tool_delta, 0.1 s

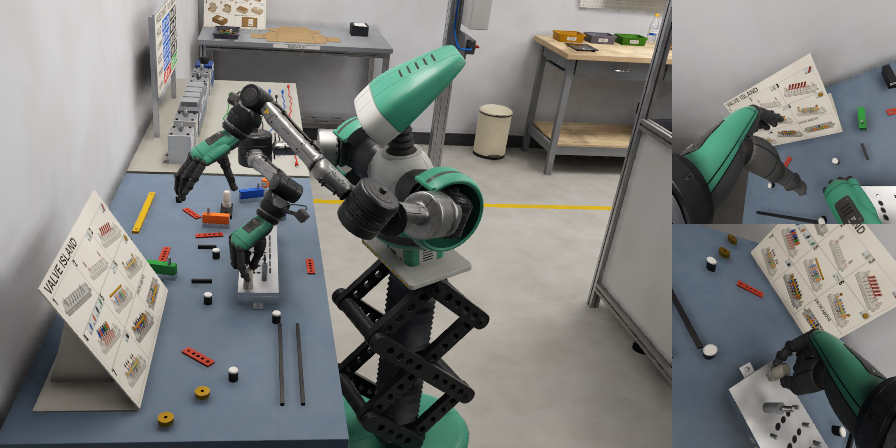R -151 824 1400, 0 100 -1, -81 -1 -58, 0, tips 3 37 124, 27 56 125, 6 45 69, -10 42 62, -22 41 56. L -238 595 1361, 0 100 0, 91 0 42, 96, tips 15 12 123, 21 -106 124, 4 -106 125, -13 -107 122, -28 -104 102. Base. Camera 897, 3 44 90, 100 -7 0

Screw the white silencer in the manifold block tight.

R500500500t515510498i495488495m500500499r500500499l500500500 L500500500
